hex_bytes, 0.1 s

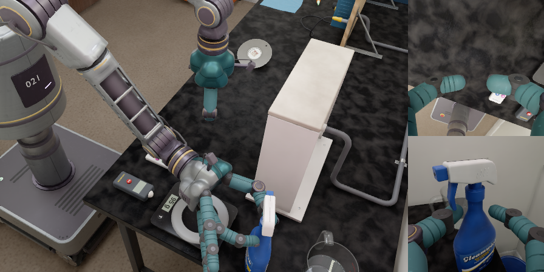R 145 793 422, 74 14 -66, -67 0 -74, 45, tips 0 -38 232, 37 161 209, 0 35 235, -37 161 209. L 34 797 846, 0 100 4, -6 4 -100, 34, tips 0 33 208, 37 -162 208, 0 -30 211, -37 -164 207. Camera 973, 1 74 67, 100 -2 0

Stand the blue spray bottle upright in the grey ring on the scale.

7FF803813800800800C53800800800800800800800800800800800800801806800800800800D44800800800800800800800800800800800800
